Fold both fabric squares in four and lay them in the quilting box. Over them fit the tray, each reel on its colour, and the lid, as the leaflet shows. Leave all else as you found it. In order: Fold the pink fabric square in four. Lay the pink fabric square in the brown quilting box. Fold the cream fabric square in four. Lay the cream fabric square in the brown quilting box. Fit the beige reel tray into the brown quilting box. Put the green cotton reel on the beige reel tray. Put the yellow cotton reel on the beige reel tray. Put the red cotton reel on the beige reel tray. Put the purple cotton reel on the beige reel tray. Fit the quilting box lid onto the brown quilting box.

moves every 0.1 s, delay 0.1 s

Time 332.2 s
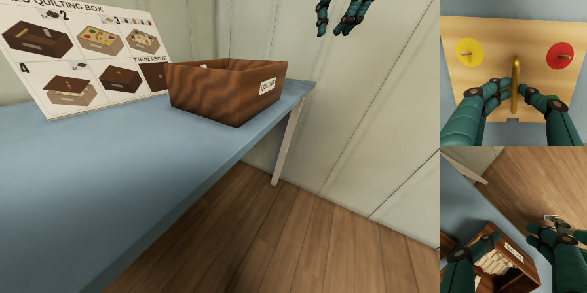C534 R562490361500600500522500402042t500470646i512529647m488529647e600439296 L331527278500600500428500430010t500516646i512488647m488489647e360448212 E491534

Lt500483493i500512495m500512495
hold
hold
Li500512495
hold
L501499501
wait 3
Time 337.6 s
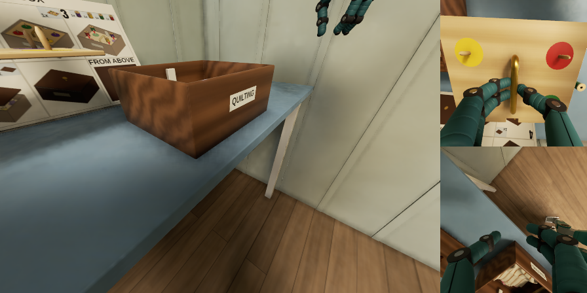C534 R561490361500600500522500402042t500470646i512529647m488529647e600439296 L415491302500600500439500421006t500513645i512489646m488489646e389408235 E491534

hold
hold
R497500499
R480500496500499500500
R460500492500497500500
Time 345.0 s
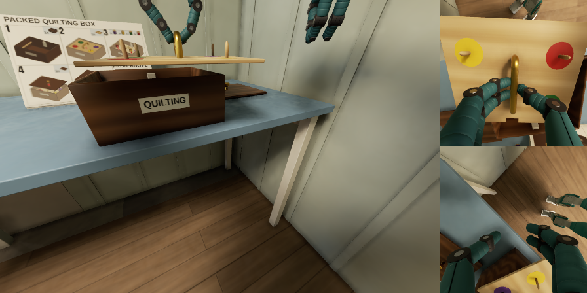C532 R547491333500600499474499403042t500470646i512529647m488529647e575440263 L484491337500600500402500481006t500513645i512489646m488489646e421409304 E532532

hold
hold
hold
hold
hold
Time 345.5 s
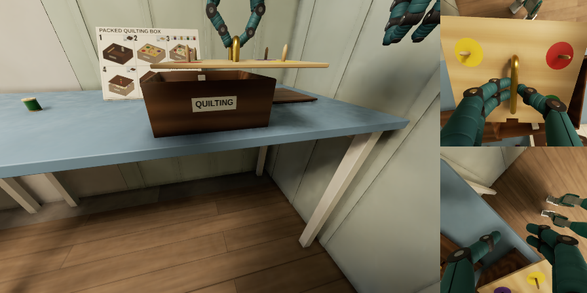C531 R566491322500600500457499410042t500470646i512529647m488529647e581440248 L505492338500600500400500499006t500513645i512489646m488489646e437409317 E543532

hold
L490500513500497500500
L481501526500494500500
L477502532500492500500
L477502531500492501500
L477502531500492501500
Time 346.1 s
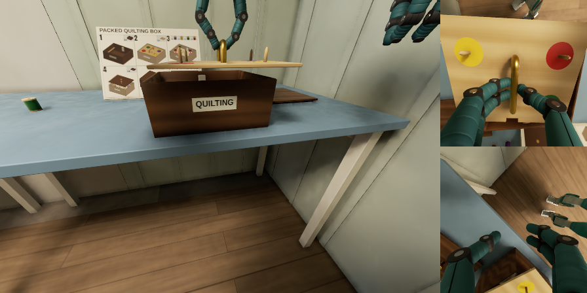C531 R566491322500600500457499410042t500470646i512529647m488529647e581440248 L497492348500600500400500490006t500513645i512489646m488489646e433412318 E543532

L478502529500493501500
L483503523500494500500e492509505
L489503515501496500500e495507504
L495503507
L499502502
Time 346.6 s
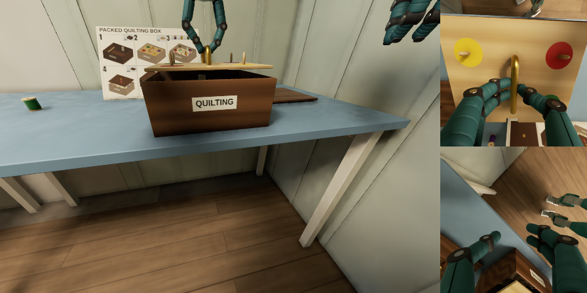C531 R566491322500600500457499410042t500470646i512529647m488529647e581440248 L488494360499600500402499480006t500513645i512489646m488489646e428416321 E543532

hold
L500500499
hold
hold
hold
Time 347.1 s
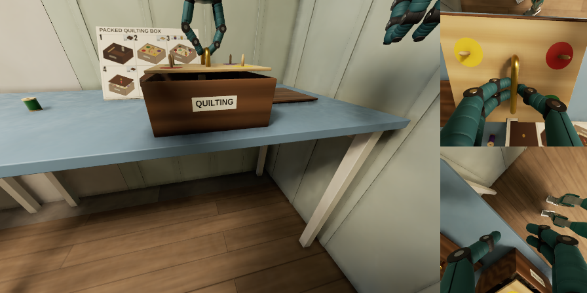C531 R566490322500600500457499410042t500470646i512529647m488529647e581440248 L488495360499600500402499480006t500513645i512489646m488489646e428416321 E543532

L502500499501500499500
L503501497503499498500
L502504498
L500506499
L498505499
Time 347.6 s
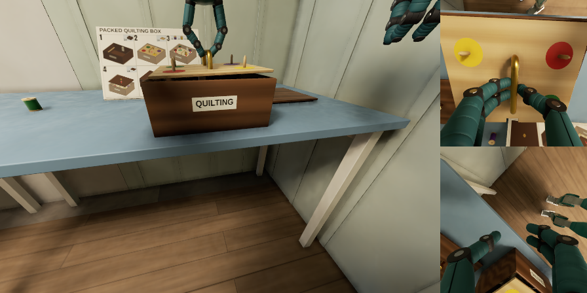C531 R566490322500600500457499410042t500470646i512529647m488529647e581440248 L489496360501600503402502479006t500513645i512489646m488489646e427416321 E543532

L498503497
L498501497
L497501497
L498503498498500501500
L500505500497500502500
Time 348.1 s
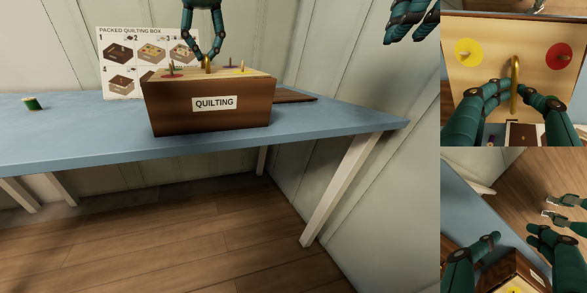C531 R566491322500600500457499410042t500470646i512529647m488529647e581440248 L488498359501600503402501479006t500513645i512489646m488489646e426417321 E543532

L501507501497500502500
L502508500498500501500
L502510500
L502513500
L501515499
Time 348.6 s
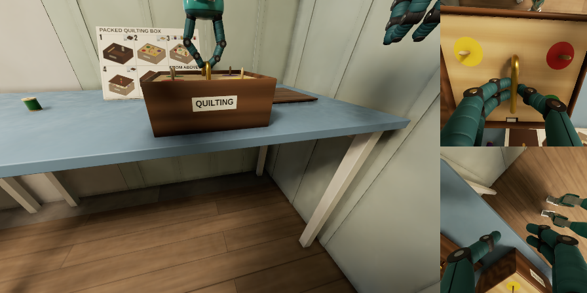C531 R566491322500600500457499410042t500470646i512529647m488529647e581440248 L489503360499600499402498479006t500513645i512489646m488489646e430417322 E543532

L500517500
L500518500
L500517500
L500512500
L500507500
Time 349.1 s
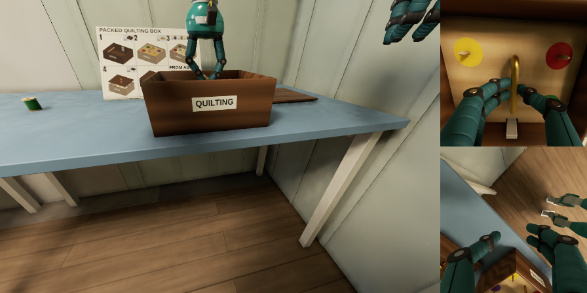C531 R566491322500600500457499410042t500470646i512529647m488529647e581440248 L489512360499600499402498479006t500513645i512489646m488489646e433419324 E543532

L500503500
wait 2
Lt500489496i500510496m500509496
L500498500t500496499i500503499m500503499
Lt500501500i500499500m500499500
L500494500t500502500i500498500m500498500
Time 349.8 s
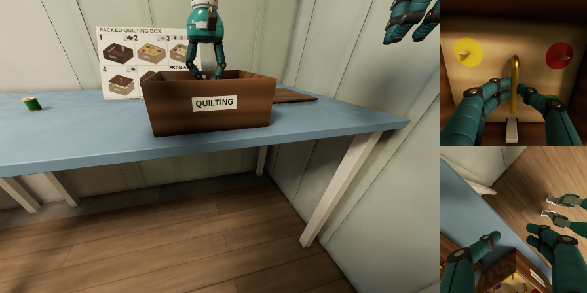C531 R566491322500600500457499410042t500470646i512529647m488529647e581440248 L489513360499600499402499479008t500514646i512489646m488489646e434419324 E543532

L500478500t500503500i500497500m500497500e492497497
L497464500t500504500i500496500m500496500e485494494
L484465501500498501500t500511499i500488500m500487500e475497493
L470476502500495501500t500514499i500484500m500484500
L463489502500494501500
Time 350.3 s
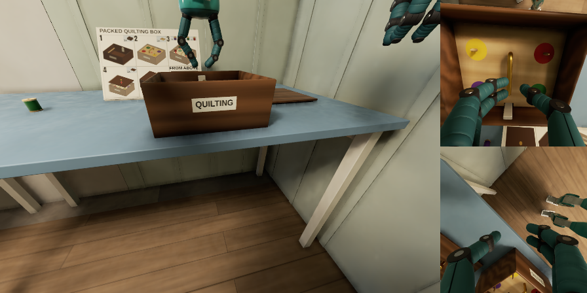C531 R566491322500600500457499410042t500470646i512529647m488529647e580440248 L484500360498600500403498477023t500521646i512481646m488481646e427418322 E543532

L461496503501494501500t500507500
L462500502501495501500e456537502
L471501502500496501500e465538503
L483502501500497501500e481524502
L489501500e494500497
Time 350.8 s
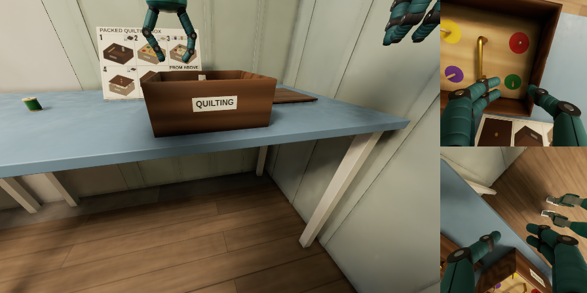C531 R566491322500600500457499410042t500470646i512529647m488529647e581440248 L466498362498600501405499468043t500531645i512470647m488470647e405432321 E543532

L490500499500499501500e500481490
L488500500500499501500e503477488
L488500501500498501500e503479488
L488499502501498500500
L488499501501498500500
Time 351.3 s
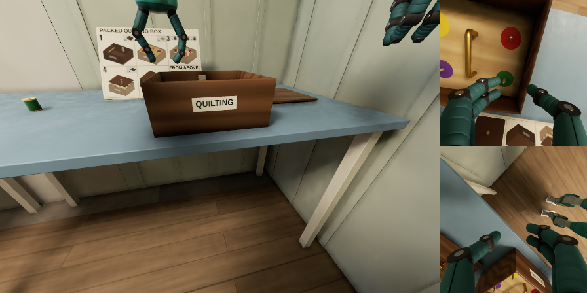C531 R566491322500600500457499410042t500470646i512529647m488529647e581440248 L460499362497600501406497465043t500531645i512470647m488470647e404426317 E543532

L489499501e502486491
L489500501500498500500e503487491
L485500502500497500500e502486489
L468500502501495501500e499483482
L449499504502493501500
